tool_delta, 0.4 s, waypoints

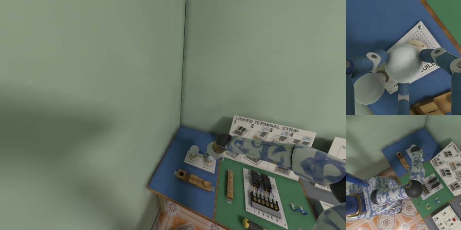R 235 623 432, 3 92 38, -9 39 -92, 52, tips 0 -33 146, 30 17 146, -30 18 146. Base. Camera 724, 0 59 80, 100 0 0

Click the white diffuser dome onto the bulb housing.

R501499474514500500519t500489500i509506500m491505500 B500501500
